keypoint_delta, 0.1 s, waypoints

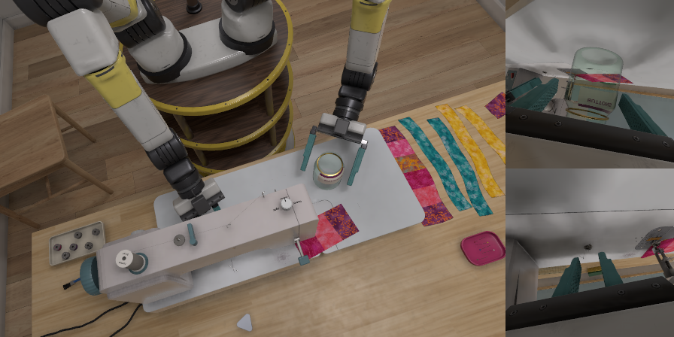R -165 803 184, 37 71 -60, 85 0 53, 33. L 102 789 338, -34 43 -84, 93 1 -38, 110. Camera 934, -10 90 41, 99 11 0

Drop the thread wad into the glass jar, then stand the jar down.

R500500500500500500500500500 L500514500465498513536500484
